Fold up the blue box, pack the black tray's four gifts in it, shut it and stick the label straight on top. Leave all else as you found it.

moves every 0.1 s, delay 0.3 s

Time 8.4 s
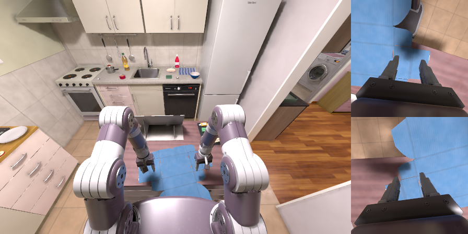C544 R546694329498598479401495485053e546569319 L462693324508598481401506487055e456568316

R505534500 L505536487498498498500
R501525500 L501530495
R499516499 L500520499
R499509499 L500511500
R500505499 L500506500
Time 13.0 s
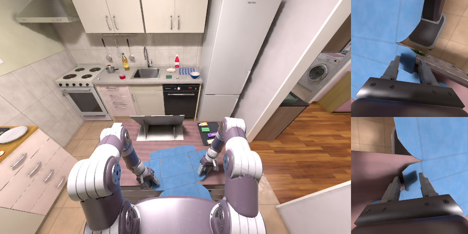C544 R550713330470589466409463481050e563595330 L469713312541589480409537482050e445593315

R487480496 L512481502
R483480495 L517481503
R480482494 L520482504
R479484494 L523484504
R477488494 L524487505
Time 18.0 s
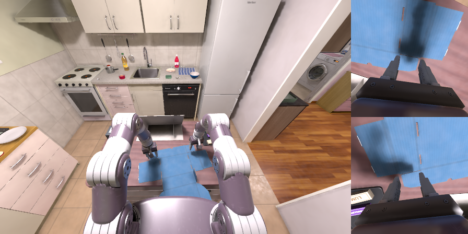C544 R540704375490600497403490479050e546591332 L461704358508600498402508480050e456583325

R500523500 L499523498501500501500
R500513499 L499513498
L500505499
R500507499501500501500 L500505499
hold
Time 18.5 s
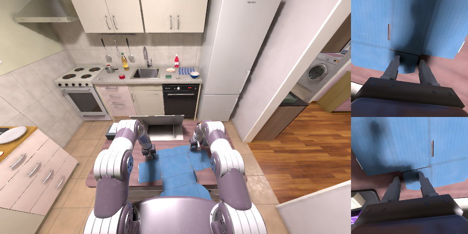C544 R541718381490600501403491479050e547606336 L457718363507600501402507480050e453598330

R500507499500500501500
hold
hold
R494505497 L503504500
R489505495 L506503500
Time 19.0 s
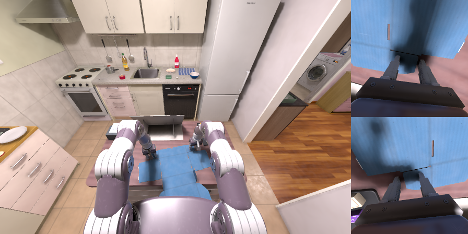C544 R541718382491600502403492479050e547607337 L457718364506600501402506480050e454599332

R487504495 L508503501
R488504495 L509503501
R490501496 L506500501
R493498497 L505497500
R493494497 L505493500
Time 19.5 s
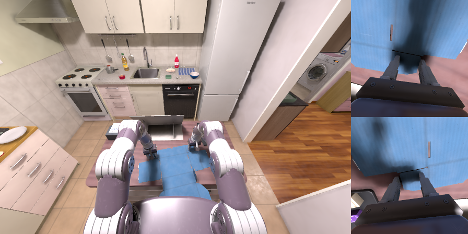C544 R538718381492600502402493479051e545606336 L459718364505600501402505480051e454599331

R492490496 L506489501
R491487495 L507486501
R489487494 L509485501
R487488494 L511486502
R486489494 L513487502
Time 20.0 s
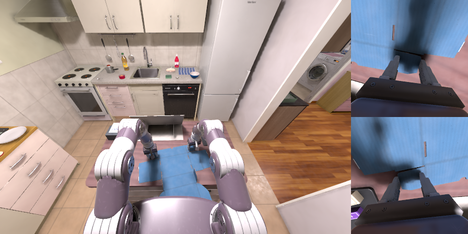C544 R538714381492600502402493479052e544603335 L460715363505600501402505480052e455596330

R485491493 L515489502
R484494493 L515492503
R484496493 L516494503
R487499494498501505500 L513497502501501496500
R503505498497500510500 L496503498502501490500
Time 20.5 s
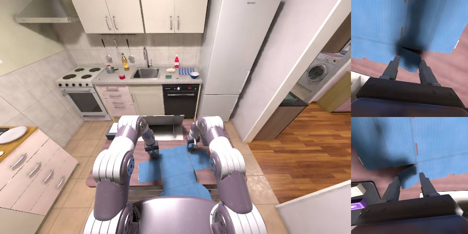C544 R534706381493600503403494479052e542596334 L463707365504600501402504480052e458590329

R520511501496500516500 L480509494503501484500
R522517502495501519500 L478515494504500482500
R514518502496501518500 L485516496504500483500
R506518499498500514500 L494518497504500486500
R501516498499500510500 L499516498503500490500
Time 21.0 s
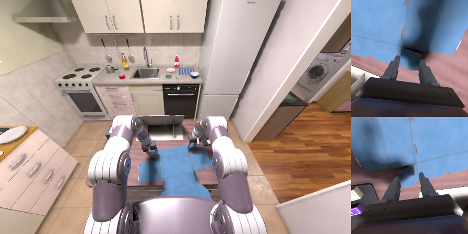C544 R537707380479598499404479479050e547597333 L460707363518598503404519480050e453589327

R499509499 L501509499502500495500
R500503499500500502500 L501503500501500498500
hold
hold
R495496498500501499500 L506496501
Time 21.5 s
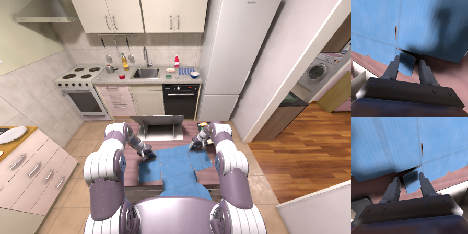C544 R539715380461592495410461480050e557610335 L458715363536593507409537482050e442599326

R489493498500502498500 L512493503
R488487498500501498500 L513487503
R489482496500500499500 L512482502
R486480495 L514480502
R483481494 L518480503
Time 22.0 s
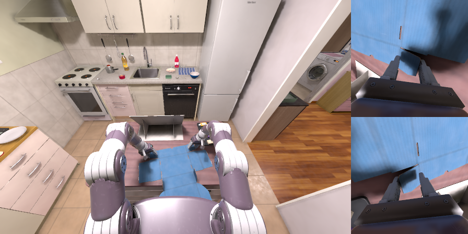C544 R536713380462592496409462482050e555609335 L461713364536593507409537481051e444598327

R479482494 L521482504
R478485494 L523485504
R477490494 L524490504
R476495494 L525496504501500499500
R475502493499500502500 L525503504501500497500
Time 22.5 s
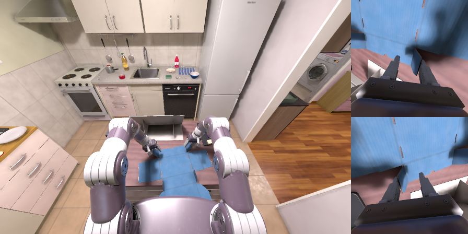C544 R527703378463593496409463482050e549598334 L470703366536593507409537481050e450590326

R476508494499500504500 L523508504501500496500
R479514495499500506500 L521514504501500494500
R483517495499500507500 L518517504502500493500
R487519496499500505500 L513519502502500495500
R491520497500500503500 L509519501501500497500
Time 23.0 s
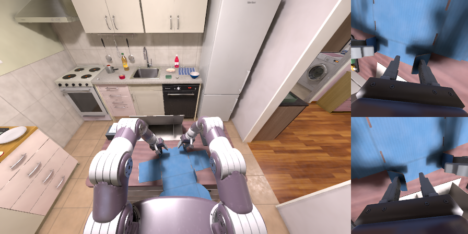C544 R514704376460591495410459482050e542597333 L483704369540591508410541482050e457591326

R495517498500500502500 L505517500
R498513498 L503513499
R498510498 L502510499
R498510498 L502510499
hold
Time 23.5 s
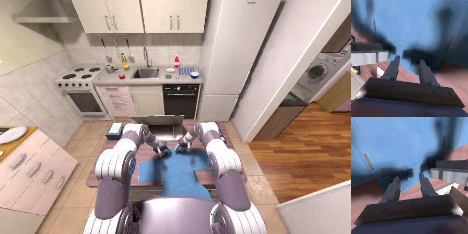C544 R509713376454588494413454482050e540607335 L488713371545589510413546483050e459602329

hold
hold
R498508498499500501500 L502508499
R500499498499500499500 L500500499499500500500
R502489499500500497500 L498489498499500502500
R506475500501500494500 L494475498498500506500
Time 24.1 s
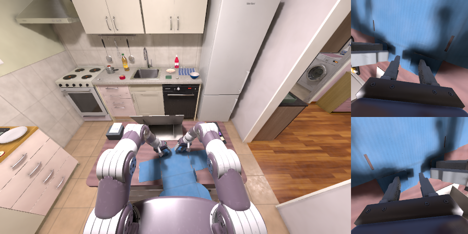C543 R509713377455589495413454482049e540608337 L488713372544589510413545483049e459603331

R509463501503500490500 L491464498498500510500
R510462501503500487500 L489462498498500513500
R513467502503500486500 L486466497497500514500
R529478500502500487500 L474478488495500513500
R546488496501499488500 L460489476493501511500
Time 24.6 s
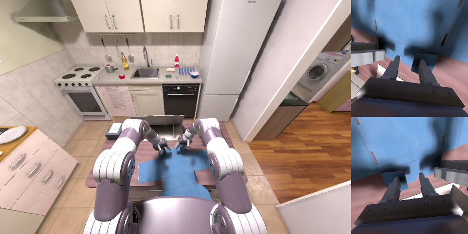C544 R511704375463593496409463482050e538597332 L486704369536593507409537481050e461592326

R554495491500499489500 L454494469492501509500
R555498489500500490500 L454497467492501509500
R551505486500500492500 L458505466493501507500
R547514484 L463514465494501504500
R544523483500500497500 L467523466495500501500
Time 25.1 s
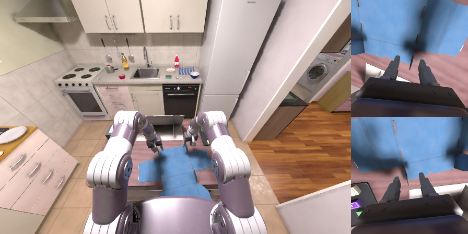C544 R529694374485599499403485480050e542584329 L470694362516599498403516480050e458579324

R542530482 L469529466495500500500
R540532482500500499500 L470532465495501500500
R538531481 L472531467496501500500
R530527485 L479527473497500500500
R520522490 L486522482
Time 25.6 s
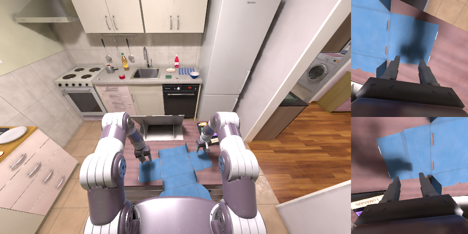C544 R553704367492600499402492480050e554587330 L451703345511599488402508480050e447582324

R511516495 L493516491499500501500
R504510498 L498510497
R500505498 L500505499
hold
hold
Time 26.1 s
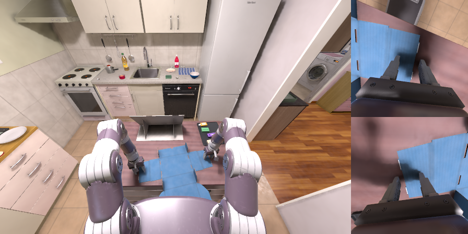C544 R567717360492600499402492480050e564597331 L441717334511598483402508480050e438593325

R495502497 L504503500
R491502495 L508502501
R489502495 L510502502
R490501496 L510501502
R493499498 L507498501
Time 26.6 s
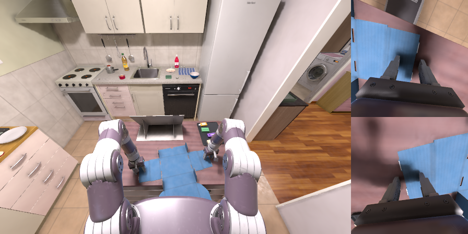C544 R567718361494600499402494480051e564598331 L441717334510598483402506480052e439594326

R496496499 L504495501
R497491499 L502491500
R496488497 L503488499
R495485497 L504486499
R493485497 L506484500
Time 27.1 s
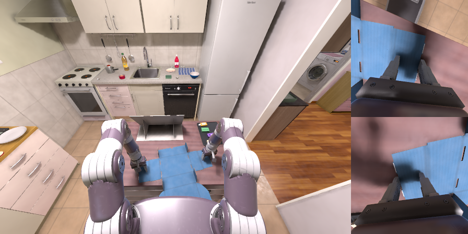C544 R563717359494600499402494480051e562596331 L444717334510598482402506480051e441593326

R491485496 L509484501
R489485496 L510484501
R488486496 L511486501
R487488495 L513488502
R484489495 L516489502500501498500
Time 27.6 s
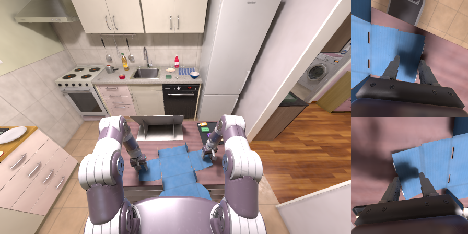C544 R562710359494600499402494480051e560590329 L446709335510598483402506480052e443586324

R485492495 L514491502
R505501499498500506500e512503505 L494500498501501494500e503499498
R526512504497501509500 L474511493502500491500e466512498
R527519506498501510500 L473518493502500489500e461518501
R516521503499500510500 L484521495502500490500
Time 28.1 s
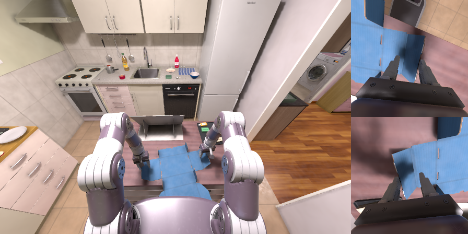C544 R556703359495600500402495480051e556583327 L451703337509598483402506480051e448581323

R505519499499500508500 L494520497502500493500
R500516498500500505500 L500517498502500495500
R499510498500500502500 L501510499
R500504499
L500499500
